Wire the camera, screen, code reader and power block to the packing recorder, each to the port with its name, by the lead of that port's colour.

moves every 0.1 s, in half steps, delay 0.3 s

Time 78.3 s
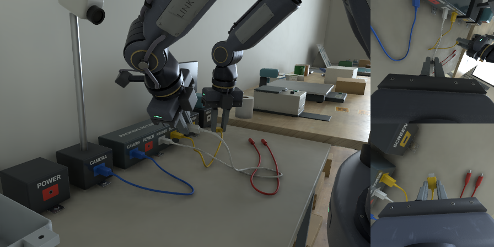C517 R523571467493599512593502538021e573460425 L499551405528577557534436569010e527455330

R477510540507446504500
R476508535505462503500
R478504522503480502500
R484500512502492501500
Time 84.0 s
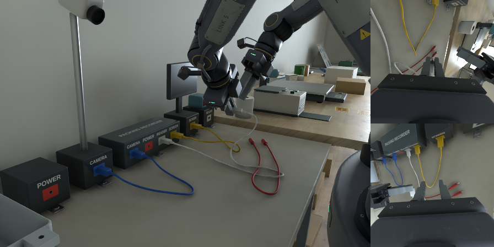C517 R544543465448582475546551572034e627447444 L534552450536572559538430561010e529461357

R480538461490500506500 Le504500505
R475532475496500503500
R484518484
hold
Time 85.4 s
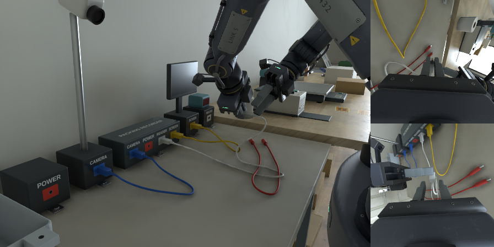C517 R548551453436566461537571560034e624450449 L539555455537571560537429561010e529463361

R482516487
R477522485e465508513
R478520486
R487512490
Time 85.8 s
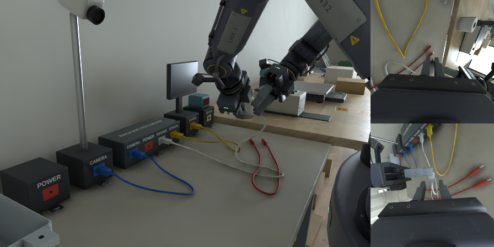C517 R546552452436566461537571560034e622450450 L539555455537571560537429561010e529463361

R496502495502500501500
hold
R501498498500500500466
hold
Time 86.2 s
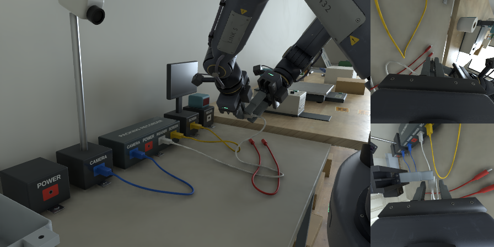C517 R543556450436566461537571560034e618451451 L539555455537571560537429561010e529463361

hold
hold
hold
hold
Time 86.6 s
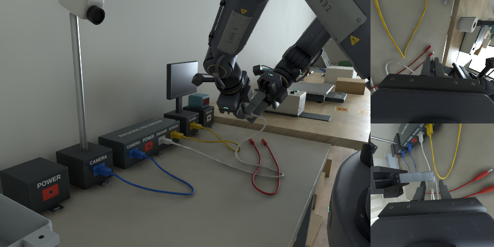C517 R543556450436566461537571560034e618451451 L539555455537571560537429561010e529463361

hold
hold
hold
hold
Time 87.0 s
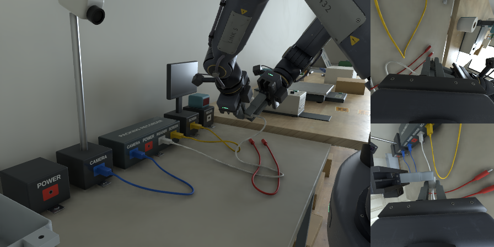C517 R543556450436566461537571560017e618451451 L539555455537571560537429561010e529463361

L499498497500500500515
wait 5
L498492492
R503498499 L492480482
R514500508504504497500 L489468475501504507500
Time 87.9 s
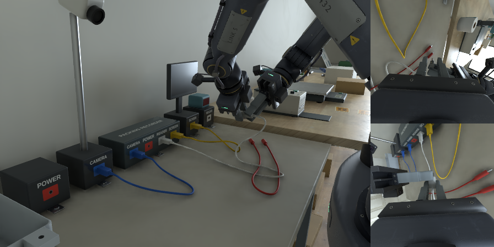C517 R543556450436566461537571560017e618451451 L539555455537571560537430561025e529463361

R533502523507508492500 L491464475499512518500
R557506541510514490500 L503476490496522532503
R582510562515520486500 L519496515491534545500
R598512575517524482500 L531516536489542551504
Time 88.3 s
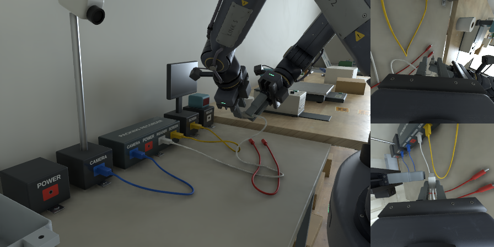C517 R544556452436568463539569561017e618451451 L537551452536572560540431560025e530460357

R605512582518528480500 L536528543487546552500
R604514581519528483500 L533536539485542547500
R600514579520528486500 L529538535486538541500
R586510564516524488500 L525542530488536534500
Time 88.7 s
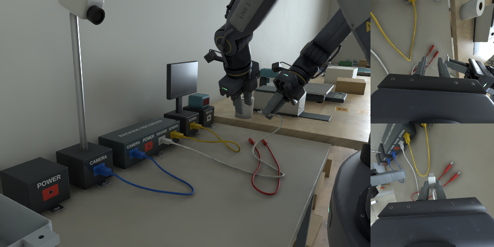C517 R561558465440577480555558560017e627449447 L541551455524585547573452549029e541457363

R557506541512516491500 L522542526488532530500
R534504526507510495500 L522544526487532527500
R515500511 L522542526485532526500
L518534521486526520500
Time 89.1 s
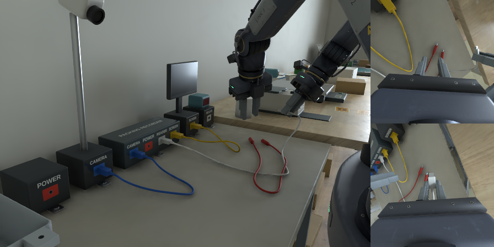C517 R581561481446584501571545554017e635447441 L547561464509594532595482526029e556464380

L514524515489520515500
L506512506495512509500
L503504499
hold
